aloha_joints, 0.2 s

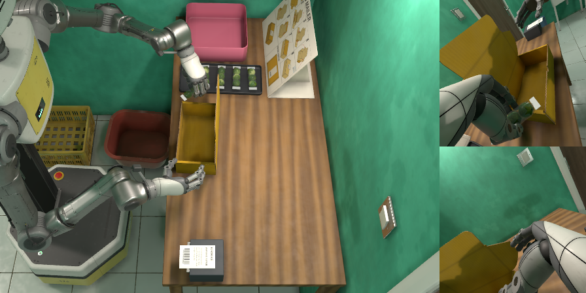R joints 1 16 -18 126 21 -44 73, 582 -110 988, 34 88 -34, 94 -35 4, 79, tips 11 3 134, 25 98 136, 7 98 136, -12 99 131. L joints 20 45 -20 119 59 -73 -10, 578 250 924, 4 0 -100, -61 79 -3, 26, tips 15 -29 134, 25 -71 135, 6 -71 135, -11 -70 131. Torso joints 785. Base. Camera 668 -899 2418, 1 52 -85, 100 4 4
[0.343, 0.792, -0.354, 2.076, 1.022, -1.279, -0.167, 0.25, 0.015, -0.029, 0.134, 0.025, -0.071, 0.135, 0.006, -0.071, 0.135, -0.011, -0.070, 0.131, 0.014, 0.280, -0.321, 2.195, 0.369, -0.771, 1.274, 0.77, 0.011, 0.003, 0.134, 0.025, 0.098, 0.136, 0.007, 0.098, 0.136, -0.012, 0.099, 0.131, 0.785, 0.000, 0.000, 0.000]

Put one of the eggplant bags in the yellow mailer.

[0.423, 0.772, -0.411, 2.023, 1.124, -1.297, -0.296, 0.11, 0.014, -0.039, 0.132, 0.024, -0.066, 0.134, 0.006, -0.069, 0.134, -0.011, -0.069, 0.131, -0.008, 0.172, -0.320, 2.198, 0.210, -0.820, 1.413, 0.76, 0.011, 0.003, 0.134, 0.025, 0.099, 0.136, 0.007, 0.098, 0.136, -0.012, 0.099, 0.131, 0.784, 0.000, 0.000, 0.000]
